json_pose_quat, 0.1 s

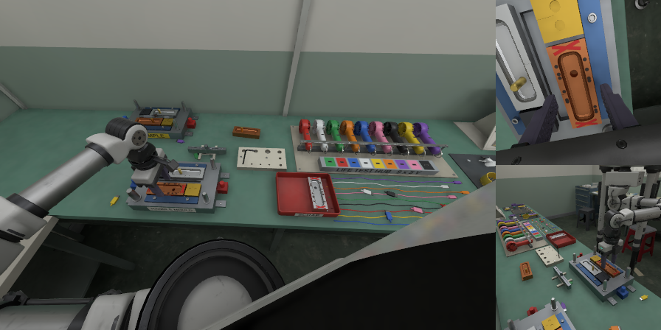R 635 112 77, 0 0 -100, -91 42 0, 56. Base. Head -22 52. Camera 240 -28 586, 57 -23 -79, -38 -93 0
{"arm": {"position": [0.635, 0.112, 0.077], "rotation": [0.001, -0.538, 0.843, 0.001], "gripper": 0.056}, "base": [0.000, 0.000, 0.000], "head": [-0.385, 0.908]}

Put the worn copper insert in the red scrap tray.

{"arm": {"position": [0.635, 0.112, 0.063], "rotation": [0.000, -0.538, 0.843, 0.002]}}
